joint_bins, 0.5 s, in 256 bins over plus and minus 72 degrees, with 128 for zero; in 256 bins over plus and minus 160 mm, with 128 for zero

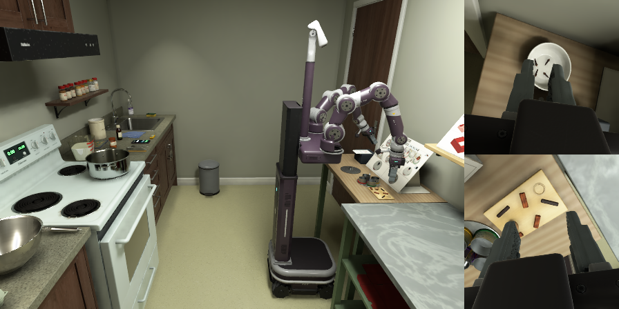R joints 14 15 37 105 0 23 9, 382 -265 133, 1 0 -100, -39 -92 0, 54. L joints 31 46 18 86 -88 -25 73, 573 392 119, 61 -11 -78, 11 -97 22, 19. Torso joints 794. Base. Camera -459 -1726 808, -2 94 -35, 100 2 0

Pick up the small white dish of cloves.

128 128 128 128 128 128 128 147 128 159 107 105 82 115 153 53 128 128 128 128
